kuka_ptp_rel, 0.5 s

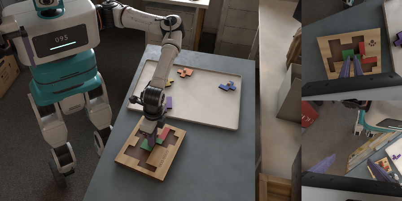R joints 160 41 -116 101 -36 106 -125, 312 -203 405, 0 0 -100, 0 100 0, 128. L joints 100 30 -113 81 -78 75 -96, 532 183 45, -1 0 -100, -60 80 0, 12. Torso joints 375. Base. Camera 1134 -173 1023, -59 34 -73, 48 87 2

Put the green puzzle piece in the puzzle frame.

L: PTP_REL {A1 -0.60, A2 -0.02, A3 -0.16, A4 -0.31, A5 -0.33, A6 -0.50, A7 -0.21}
L: GRIP(0.0)
